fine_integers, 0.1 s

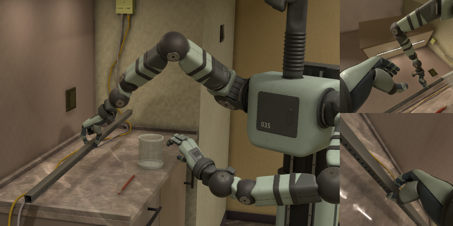R 379 -584 82, -9 -10 -99, 49 -87 4, 14, tips 13 24 105, 20 51 106, 6 52 105, -8 36 46. L 399 -165 154, -21 -94 -25, -16 29 -94, 36, tips 12 -15 104, 17 -64 105, 3 -63 106, -10 -64 102. Camera 1569 872 609, -72 -66 -22, -68 73 2
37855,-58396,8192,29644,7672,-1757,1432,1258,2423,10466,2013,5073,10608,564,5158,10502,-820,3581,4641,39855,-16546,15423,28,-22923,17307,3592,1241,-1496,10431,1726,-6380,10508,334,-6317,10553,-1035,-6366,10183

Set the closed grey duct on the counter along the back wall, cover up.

40073,-61834,8464,29609,7615,-1745,0,1571,4703,9660,1813,3847,10129,519,4278,10126,-818,3584,4634,39852,-16559,15420,24,-22921,17306,3646,1251,-1429,10438,1722,-6386,10505,337,-6335,10558,-1032,-6372,10179
